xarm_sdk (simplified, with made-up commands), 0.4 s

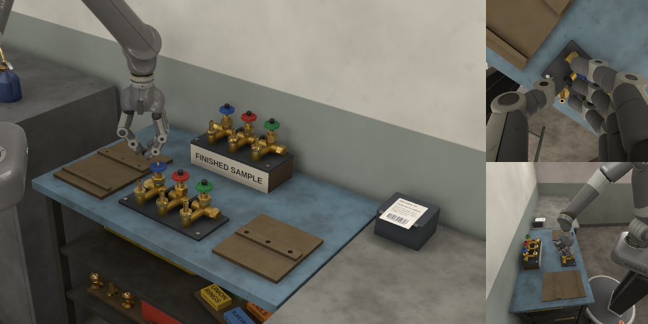R 444 234 143, -2 1 -100, 98 -22 -2, 10, tips 0 -16 175, 30 13 177, 0 17 178, -30 13 177. Base. Camera 324 -1283 917, 22 85 -48, 97 -24 2
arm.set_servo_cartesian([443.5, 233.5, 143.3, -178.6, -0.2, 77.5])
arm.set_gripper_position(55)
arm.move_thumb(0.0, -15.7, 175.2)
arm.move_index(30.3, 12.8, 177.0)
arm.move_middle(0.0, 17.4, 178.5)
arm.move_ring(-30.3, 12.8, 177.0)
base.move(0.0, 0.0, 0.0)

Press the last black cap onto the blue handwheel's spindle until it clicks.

arm.set_servo_cartesian([475.0, 209.7, 137.8, -177.8, 0.0, 77.5])
arm.set_gripper_position(0)
arm.move_thumb(0.0, -12.6, 174.1)
arm.move_index(30.3, 12.9, 177.0)
arm.move_middle(0.0, 12.6, 177.0)
arm.move_ring(-30.3, 13.0, 177.0)
base.move(-0.1, 0.0, 0.0)
